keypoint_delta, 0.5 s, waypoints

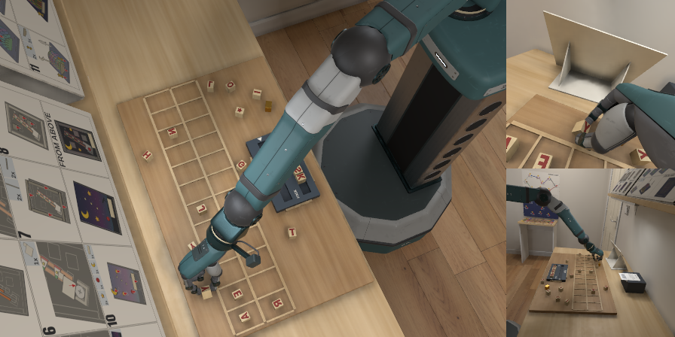R -79 1168 216, 11 92 -38, -96 0 -27, 8, tips 15 29 125, 16 60 126, 6 44 71. Base. Camera 1206, 2 92 39, 100 -2 0

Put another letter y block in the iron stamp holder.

R523471530490494483505493490t500504499i500497499m500500500 B500500500
